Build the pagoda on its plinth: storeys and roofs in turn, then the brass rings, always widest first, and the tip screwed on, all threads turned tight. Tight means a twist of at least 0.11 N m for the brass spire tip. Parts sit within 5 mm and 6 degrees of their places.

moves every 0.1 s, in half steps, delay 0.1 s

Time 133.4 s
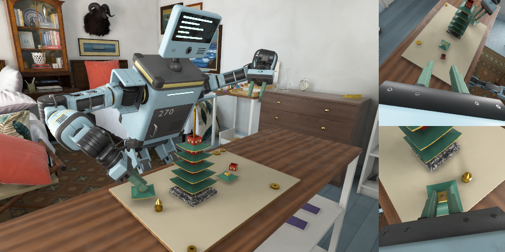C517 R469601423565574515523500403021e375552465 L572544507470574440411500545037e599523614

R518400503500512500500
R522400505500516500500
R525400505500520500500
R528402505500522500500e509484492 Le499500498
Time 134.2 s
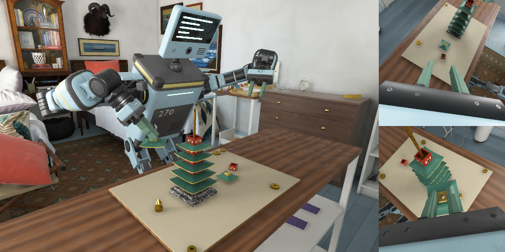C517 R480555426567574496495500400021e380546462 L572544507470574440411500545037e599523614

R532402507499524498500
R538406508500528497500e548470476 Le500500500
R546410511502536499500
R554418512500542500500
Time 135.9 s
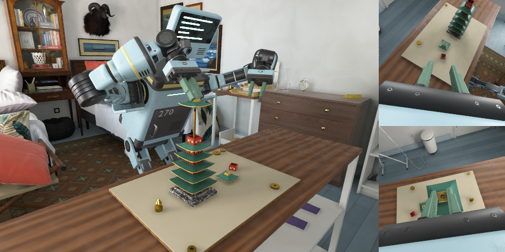C517 R508534433546574451427500431021e416531450 L572544507470574440411500545037e599523614

R502514499500502500500
R502518499
R500516500
R500516500e496500501
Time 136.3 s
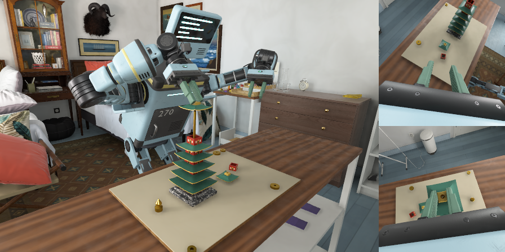C517 R509537433546574451427500432021e416533450 L572544507470574440411500545037e599523614

R500514500
R500508500
hold
hold
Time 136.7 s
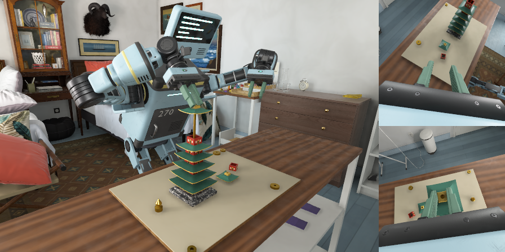C517 R508539433546574451427500432021e415533450 L572544507470574440411500545037e599523614

hold
R500518500
R500538500
R500558500
R499568498500498500500
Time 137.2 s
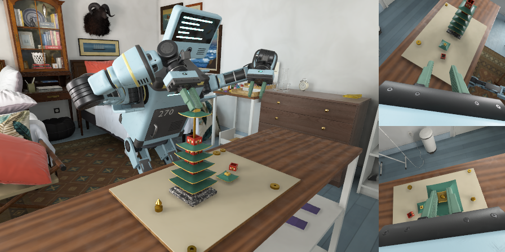C517 R509546433546574451427500432021e413536450 L572544507470574440411500545037e599523614

R500566500
R500556500
R500540500
R500526500
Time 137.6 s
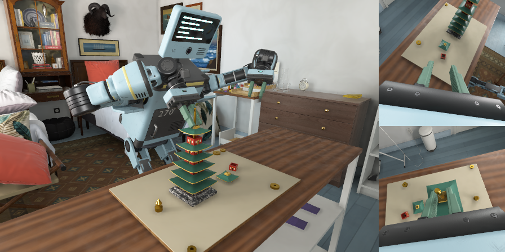C517 R509558433546574452427500431021e410542449 L572544507470574440411500545037e599523614

R500514500
hold
hold
R500502500500500500511
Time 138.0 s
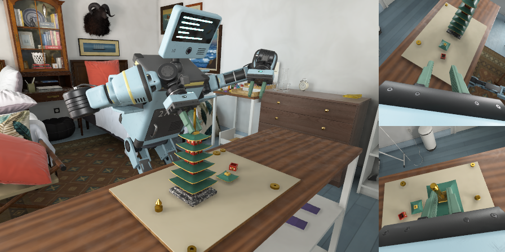C517 R509560433546574451427500431021e410543449 L572544507470574440411500545037e599523614

hold
hold
hold
hold
hold
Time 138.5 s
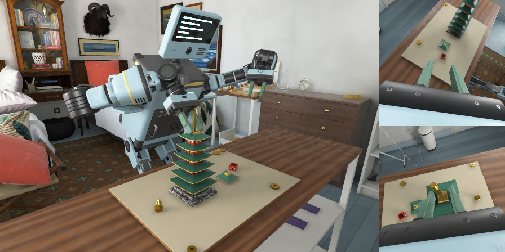C517 R508560433546574451427500431032e410543449 L572544507470574440411500545037e599523614

R487484513e490484503
R473466530500500500510
R465454542
R474456550500498500500
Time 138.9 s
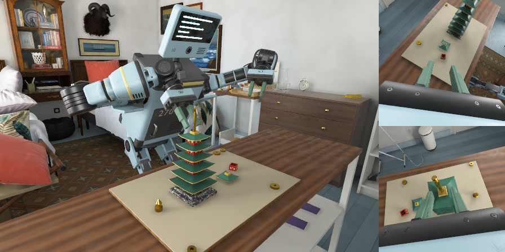C517 R504554438547574451427500431042e406539450 L572544507470574440411500545037e599523614

R513472557500492500500
R554496562501486502500
R575524562501484502500
R577546558500484500500e572506493
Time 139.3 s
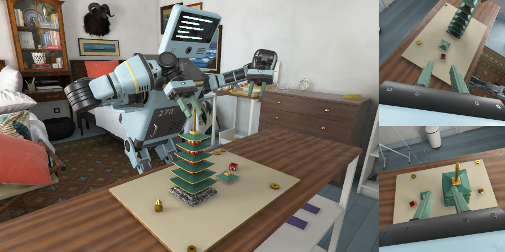C517 R512553451550574456434500425042e416538449 L572544507470574440411500545037e599523614

R573562554500484500500
R568568550500486500500
R565574547500486500500
R564576546499486498500
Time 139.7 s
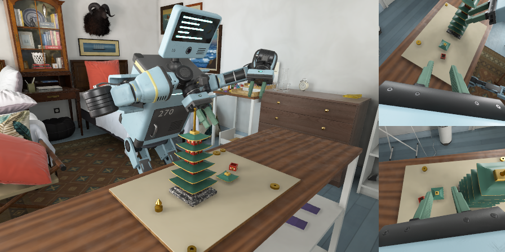C517 R527567463554575461442500419042e430543448 L572544507470574440411500545037e599523614

R561576545499488498500e555532504
R560576547500488500500
R561576545500486500500
R561580545502486499500
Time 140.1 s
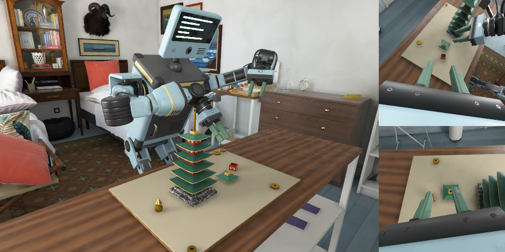C517 R540584473558574466450499413042e443551450 L572544507470574440411500545037e599523614

R554580541500488500500
R545578535500490500500
R529570523e523536512
R512558511e508526506
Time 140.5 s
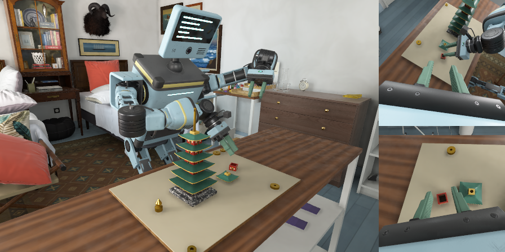C517 R550601480560574471456500410042e452561453 L572544507470574440411500545037e599523614

R503532503
R500510500500498500500
hold
hold
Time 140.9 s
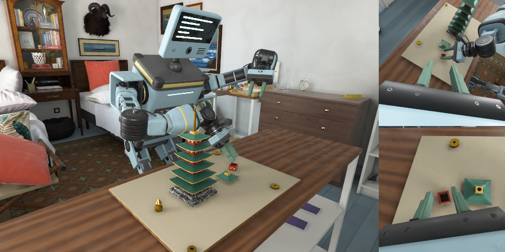C517 R551605480560574471457500410042e453562454 L572544507470574440411500545037e599523614

hold
R500520500
R502540499
R500546500
R500538500
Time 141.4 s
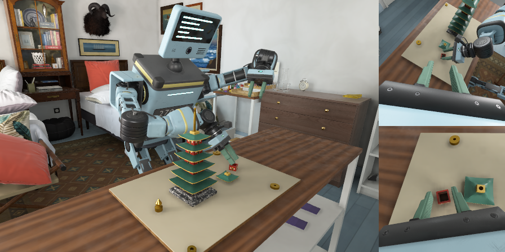C517 R551610480560574471457500410042e452566455 L572544507470574440411500545037e599523614

R500524500500498500500
R500508500
R500502500500500500500
R500500500500500500493
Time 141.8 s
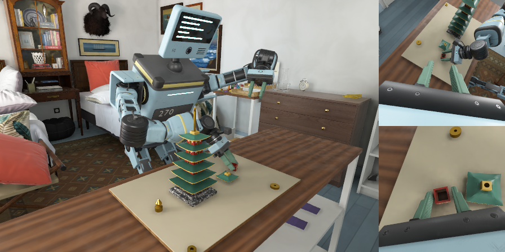C517 R551614480561574472458500409042e452568455 L572544507470574440411500545037e599523614

hold
hold
R498500501500500500493
hold
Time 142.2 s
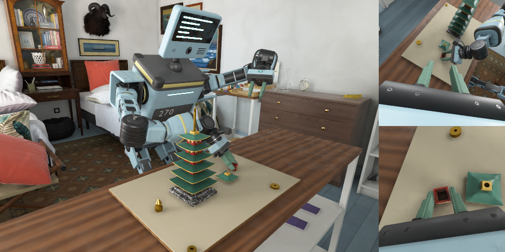C517 R551614480561574472458500409030e452568455 L572544507470574440411500545037e599523614

R500500500500500500493
hold
R500500500500500500493
R500500500
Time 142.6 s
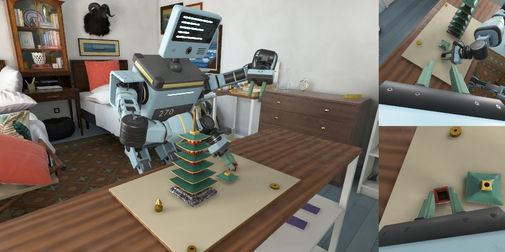C517 R551614480561574472458500409029e452568455 L572544507470574440411500545037e599523614

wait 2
R500474500
R497446497500502500500e502466493
R492420491e494450487
R485408482500504500500e489444486
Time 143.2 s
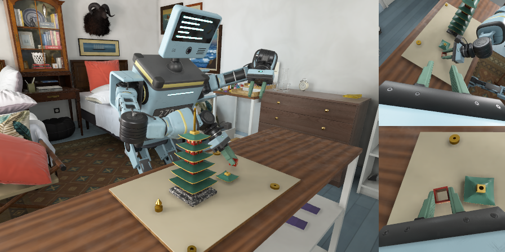C517 R550604479561574471457500410029e451562453 L572544507470574440411500545037e599523614

R474404469500508500500
R465408461500510500500
R461412457500510500500
R461412457500510500500
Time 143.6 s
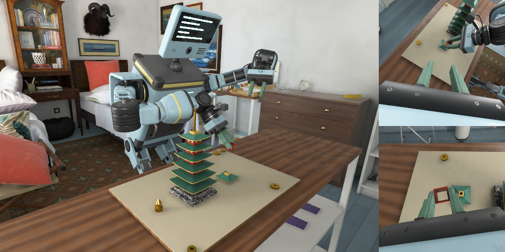C517 R543584472559574467451500413029e445551450 L572544507470574440411500545037e599523614

R460412455501510502500e458450490
R459412456501510502500e458448493
R459412456500510500500e461456496
R460414455500510500500e466458500
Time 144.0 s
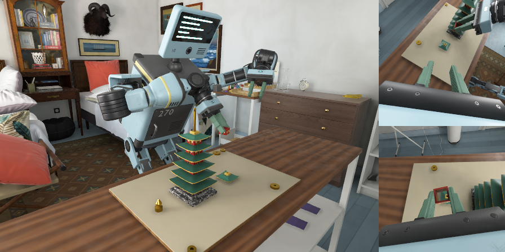C517 R533562461556574463444500417029e436541449 L572544507470574440411500545037e599523614

R460414455500512500500
R459414454498512501500
R456416450498510501500
R452420449500512500500
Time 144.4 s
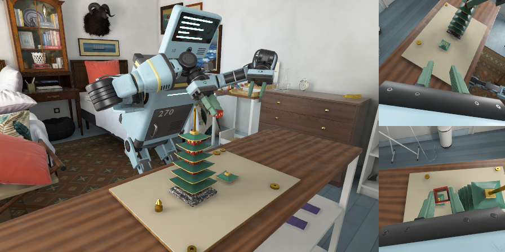C517 R525546452553574459439500421029e429533449 L572544507470574440411500545037e599523614

R448426444500514500500
R446438441500514500500
R442460436500514500500e457488504
R443484438500514500500e454496504
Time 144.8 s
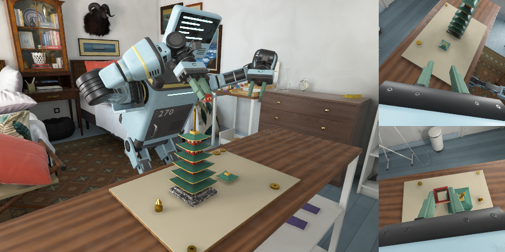C517 R513533439549574454431500428029e420529450 L572544507470574440411500545037e599523614

R461514459500510500500
R482530481500506500500
R496524495
R500510500
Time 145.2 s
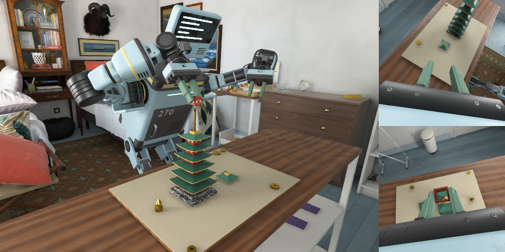C517 R508537434546574451427500431029e415532450 L572544507470574440411500545037e599523614

hold
R500500500
hold
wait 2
R500520500
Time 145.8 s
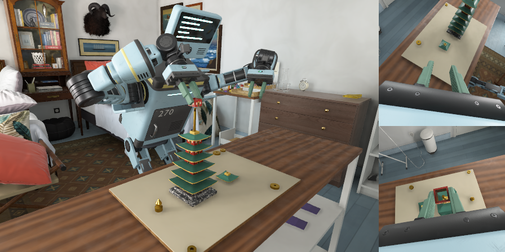C517 R508537434546574451427500431029e415532450 L572544507470574440411500545037e599523614

R502542499
R500564497
R500574497500498500500
R500566500
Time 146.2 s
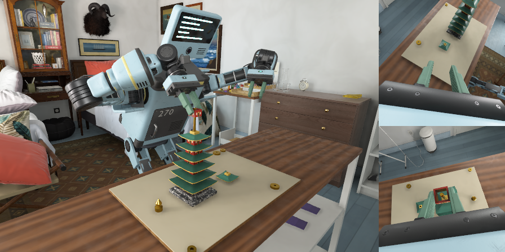C517 R508549433546574452428500431029e412537450 L572544507470574440411500545037e599523614

R500548500
R500526500
hold
hold
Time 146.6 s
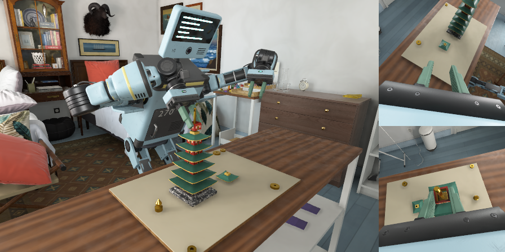C517 R508556433546574452428500431029e410541449 L572544507470574440411500545037e599523614

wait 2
R500508500
R500516500
R500518500
R500516500
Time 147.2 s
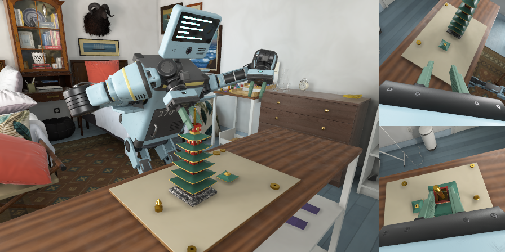C517 R508558433546574452428500431029e410542450 L572544507470574440411500545037e599523614

R500510500
hold
hold
R500500500500500500511
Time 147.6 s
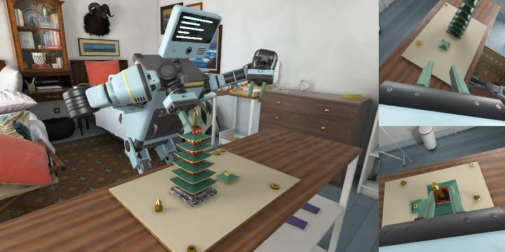C517 R508560433546574452428500431029e410542449 L572544507470574440411500545037e599523614

hold
hold
hold
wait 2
R486484514e490484503
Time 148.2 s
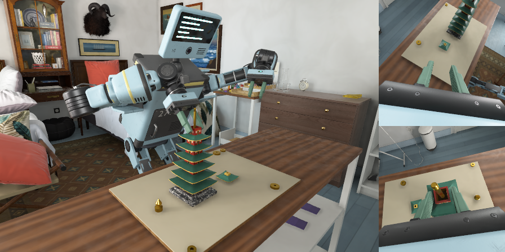C517 R508560433546574452428500431040e410542449 L572544507470574440411500545037e599523614

R473468530500500500493
R466456541
R477456548500500500494
R521470547
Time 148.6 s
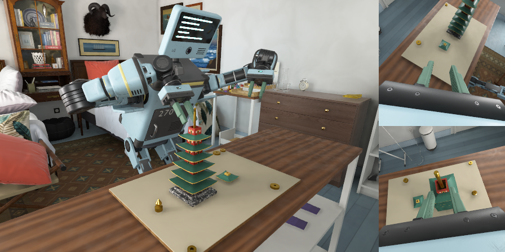C517 R503550443547574451428500431029e406538451 L572544507470574440411500545037e599523614

R567496546500498500500
R590524540500496500500
R588548534e585506492
R577566530500498500500
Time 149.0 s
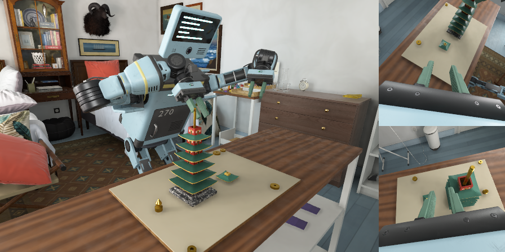C517 R519555450547574452429500430029e424537448 L572544507470574440411500545037e599523614

R567576528500496500500
R559586524
R552592522
R548594520499498498500e539542504
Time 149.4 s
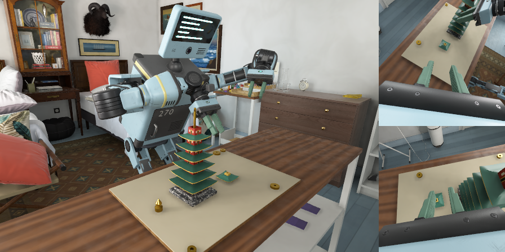C517 R532573456547575453430500429029e437545449 L572544507470574440411500545037e599523614

R545596517e539542507
R540594516500498500500
R531590513
R520576509
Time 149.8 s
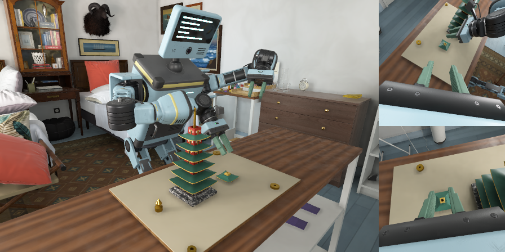C517 R541594459548574454431500428029e445555450 L572544507470574440411500545037e599523614

R509560505
R501532502
hold
hold
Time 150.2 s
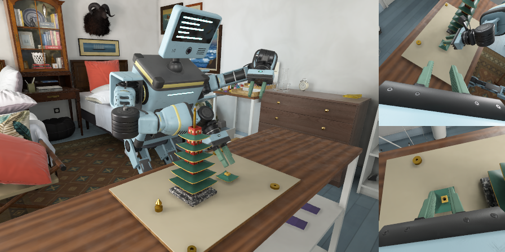C517 R542602460548574454431500428029e446560451 L572544507470574440411500545037e599523614

hold
hold
R500518500
R500536500e498512501
R500544500
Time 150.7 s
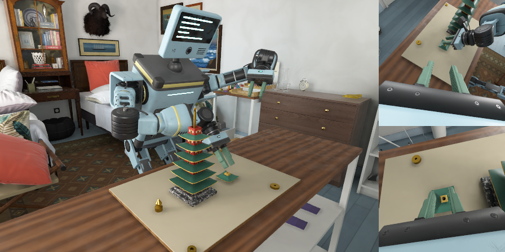C517 R542606460548574454431500428029e446561451 L572544507470574440411500545037e599523614

R502536499
R500522500
R500508500
hold
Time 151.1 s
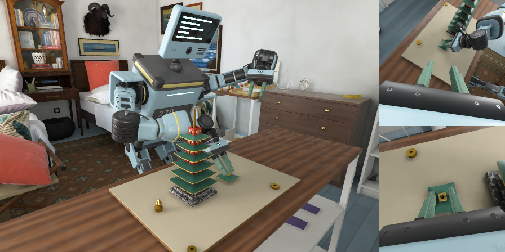C517 R542611460548574454431500428029e446564452 L572544507470574440411500545037e599523614

R500500500500500500493
hold
R500498500500500500493
R500500500500500500493
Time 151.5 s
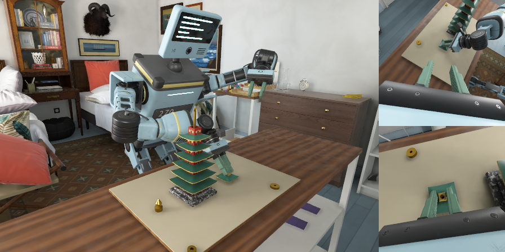C517 R542611460548574454431500428018e446564452 L572544507470574440411500545037e599523614

R500500500500500500493
hold
hold
R500500500500500500493
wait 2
R500474500
R499444498
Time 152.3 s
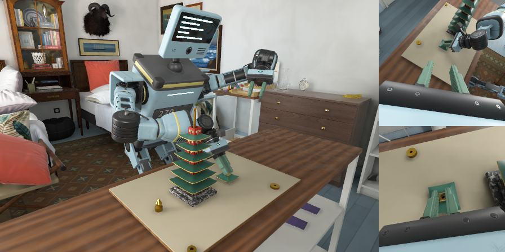C517 R542611460548574454431500428016e445563452 L572544507470574440411500545037e599523614

R493416495e492454491
R485402489e487444490
R478396482e475442489
R472398476500502500500e468448490
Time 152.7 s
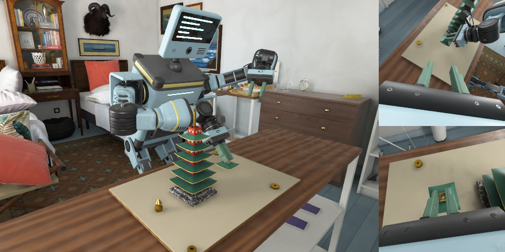C517 R540592458548574454431500428016e442552450 L572544507470574440411500545037e599523614

R467400473e465450492
R467402473e468452496
R467402473500502500500e466456497
R467400473e469452500
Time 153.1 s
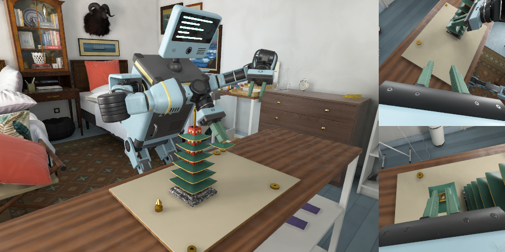C517 R533570452548574453430500428016e435542448 L572544507470574440411500545037e599523614

R466400471
R464402473501502502500
R464402473
R463404471500502500500
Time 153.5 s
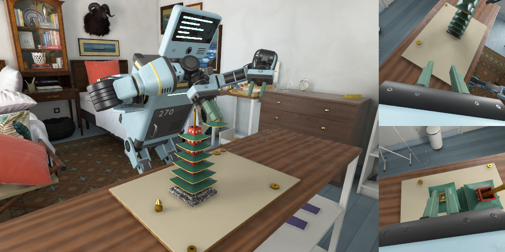C517 R525548446547574453429500429016e429532449 L572544507470574440411500545037e599523614

R458408465
R451416460500502500500
R446450457500504500500
R445488455
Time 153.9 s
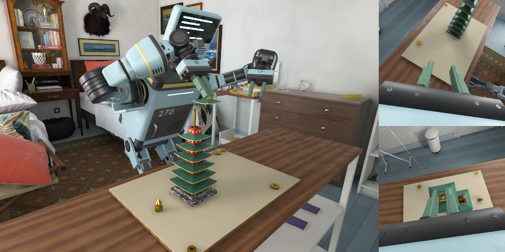C517 R515529439547574452429500430016e422527450 L572544507470574440411500545037e599523614

R460520468
R483534486e472512500
R497526497e487506500
hold
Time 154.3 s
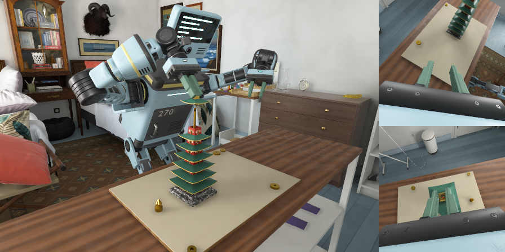C517 R508533433546574452428500431016e416530450 L572544507470574440411500545037e599523614

hold
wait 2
R500508500500502500500
R500514500
R499516498
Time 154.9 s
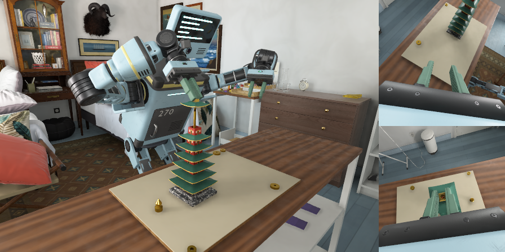C517 R509535433546574451427500431016e415531450 L572544507470574440411500545037e599523614

R499516498
R500516500
R500516500
R500510500
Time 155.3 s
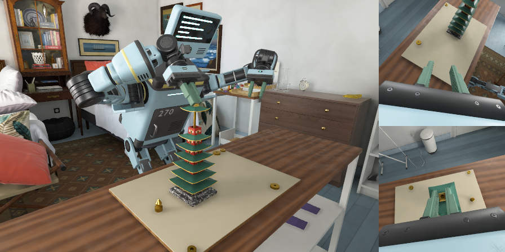C517 R508538433546574451427500431016e414533450 L572544507470574440411500545037e599523614

hold
hold
R500518500
R502536499
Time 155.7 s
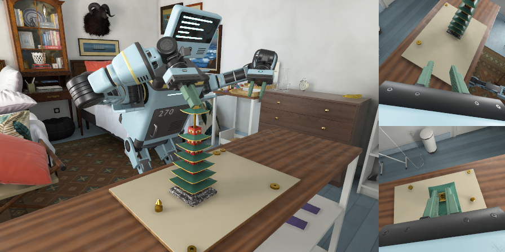C517 R508540433546574451427500431016e414533450 L572544507470574440411500545037e599523614

R502548499
R500550500
R500542500
R500528500
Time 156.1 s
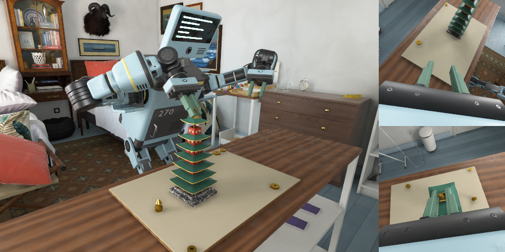C517 R509550433546574451427500431016e412538449 L572544507470574440411500545037e599523614

R500514500
hold
hold
R500502497500500500511
